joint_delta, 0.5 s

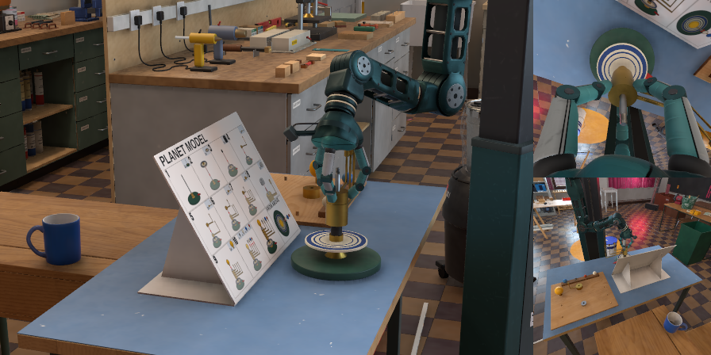R joints -81 -4 118 19 -79 153, 99 324 154, 0 -1 -100, 34 -94 1, 37, tips 0 -26 151, 24 14 152, -23 13 151. Torso joints 820. Base. Camera -968 1609 647, 67 -69 -27, -71 -70 0

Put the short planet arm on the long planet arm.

R500498500500502499508t500495500i503502500m496502501 B500500500
